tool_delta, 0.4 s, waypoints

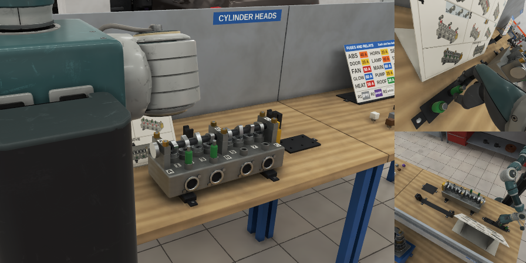R -340 587 942, -1 100 0, 56 0 83, 13, tips 16 32 124, 24 61 125, 6 60 125, -9 40 64, -21 40 57. Base. Camera 640, 1 42 91, 100 -3 0

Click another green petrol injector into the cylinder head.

R500500476500500500487t500511497i499495498m500494498r500500496l500500497 B500500500
